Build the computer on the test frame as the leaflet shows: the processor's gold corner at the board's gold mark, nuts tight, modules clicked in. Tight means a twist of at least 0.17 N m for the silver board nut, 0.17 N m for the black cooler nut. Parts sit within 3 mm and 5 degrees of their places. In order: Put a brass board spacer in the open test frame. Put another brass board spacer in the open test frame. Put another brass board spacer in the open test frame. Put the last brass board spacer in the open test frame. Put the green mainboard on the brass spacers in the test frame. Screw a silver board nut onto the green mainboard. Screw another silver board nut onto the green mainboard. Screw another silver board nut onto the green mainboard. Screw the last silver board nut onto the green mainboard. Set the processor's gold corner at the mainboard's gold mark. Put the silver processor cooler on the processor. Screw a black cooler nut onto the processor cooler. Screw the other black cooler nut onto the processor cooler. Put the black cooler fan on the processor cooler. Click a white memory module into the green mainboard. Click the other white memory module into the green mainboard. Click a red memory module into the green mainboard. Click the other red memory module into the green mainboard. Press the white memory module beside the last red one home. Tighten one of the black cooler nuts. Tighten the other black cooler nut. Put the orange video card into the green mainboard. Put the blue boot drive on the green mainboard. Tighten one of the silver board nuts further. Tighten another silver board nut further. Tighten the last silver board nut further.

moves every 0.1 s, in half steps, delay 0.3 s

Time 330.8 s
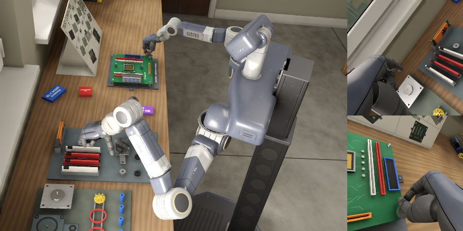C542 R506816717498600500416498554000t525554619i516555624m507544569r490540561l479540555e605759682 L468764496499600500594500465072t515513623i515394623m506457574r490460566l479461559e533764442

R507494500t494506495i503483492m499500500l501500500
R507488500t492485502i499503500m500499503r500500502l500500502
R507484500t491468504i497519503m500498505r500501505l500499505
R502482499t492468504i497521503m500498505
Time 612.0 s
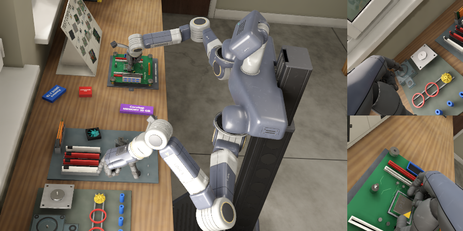C542 R482818690493600495496505600025t516519606i516574607m506543574r490540566l478539560e563751683 L488764469499600499600501492072t515513623i515394623m506457574r490460566l479461559e565764435

Re496494498
hold
hold
hold
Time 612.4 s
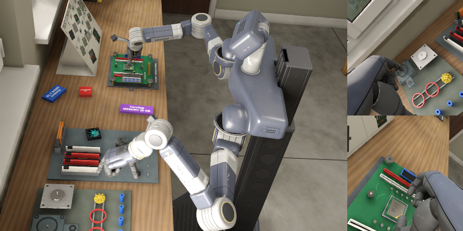C542 R482811690493600495496504600025t516519606i516574607m506543574r490540566l478539560e563748683 L489765469499600499600501492072t515513623i515394623m506457574r490460566l479461559e565764435

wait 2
Rt500500502i500502503m500500501
Rt503495510i500509512m499502514
Rt502486516i501520517m498517537
R503498501t500475515i505526513m499541547
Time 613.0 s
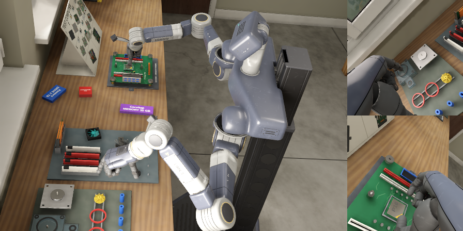C542 R482811690493600495496504600025t516519606i516575608m506543574r490540566l478539560e563748683 L488764469499600499600501492072t515513623i515394623m506457574r490460566l479461559e565764435

Rt498475508i506518506m501553536
Rt499483501i506508501m502544515
Rt498492498i504504499m502528502
Rt498497499i502503499
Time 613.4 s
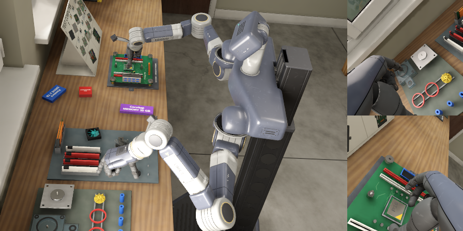C542 R482811690493600495496505600079t517496624i520602625m505578623r490540566l478539560e563748683 L488764469499600499600501492072t515513623i515394623m506457574r490460566l479461559e565764435

hold
Rm500502500
hold
hold
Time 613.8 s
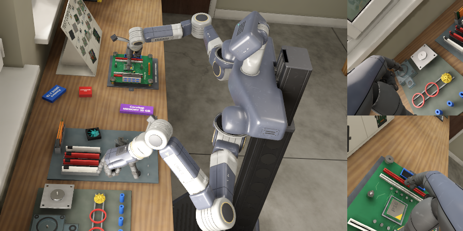C542 R482811690493600495496504600096t515488623i524606624m507606625r490540566l478539560e563748683 L488764469499600499600501492072t515513623i515394623m506457574r490460566l479461559e565764435

R502474489500492500500t500510501i500492501m500495500
R503450472500480500500t500517501i500484501m500488500
R504452445501472502500t500516501i500485501m500488500
R504468416503470501500t500507500i500489500m500488500e502478499
R503484404502468499500t500505500m500495500e489482495
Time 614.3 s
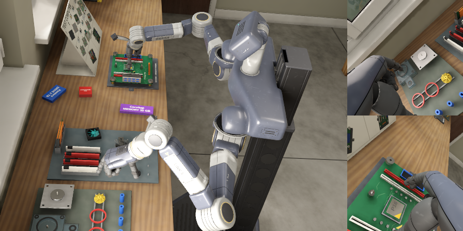C542 R482806687494600495489504599088t515496624i524598625m507601625r490540566l478539560e565745684 L488764469499600499600500492072t515513623i515394623m506457574r490460566l479461559e565764435

R503494400502466499500m500495500e484490494
R504500398500466500500t500504500m500499500e476496490
R504500398500468500500t501507500i500496500m500497500r500500499l501501499e474498491
R503498400500468500500t500500501i500499500m500497500r499500500l501501500e467500486
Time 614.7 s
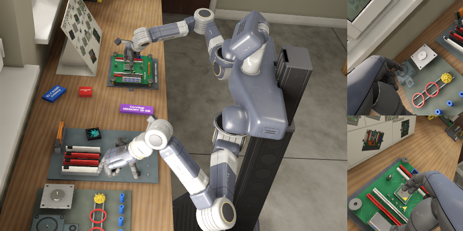C542 R483801667495600495465503594068t515506624i524587625m507591625r490540566l478539560e563741683 L488764469499600499600500492072t515513623i515394623m506457574r490460566l479461559e565764435

R504498401502466499500t500499500r500500501e462498482
R505498400503466501500t500497500i500502500r500500501e457500478
R505498400501468502500e456500477
R504500401500468500500e452500472
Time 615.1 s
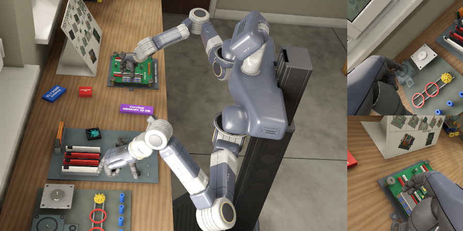C542 R483801644496600495442502582063t515508625i524585625m507587625r490540566l479539559e556741680 L488764469499600499600501492072t515513623i515394623m506457574r490460566l479461559e565764435

R504500401502466499500e449500467
R504498401502466499500e447498461
R504498401500468500500e448500458
R504500398500468500500e448504458
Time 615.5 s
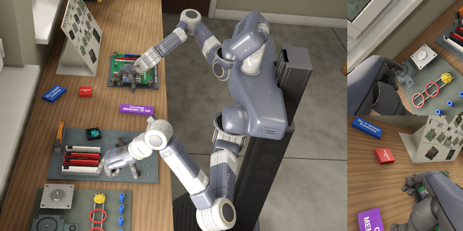C542 R484801622497600496423500564065t515507624i524587625m507587625r490540566l479539559e546740674 L488764469499600499600501492072t515513623i515394623m506457574r490460566l479461559e565764435

R504500398500466500500e448504451
R504500401500466500500e451502444
R505498403503468501500e452504443
R505498403503468501500e456504441
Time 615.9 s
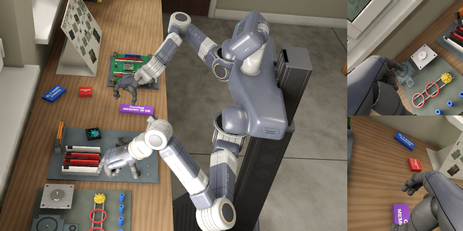C542 R484801599499600497409500542065t515507624i524587625m507587625r490540566l479539559e534740663 L488764469499600499600501492072t515513623i515394623m506457574r490460566l479461559e565763435

R504498401500466500500e461504442
R504498401500466500500e464504440
R504498401500468500500e467504436
R505500403500468500500e471504435
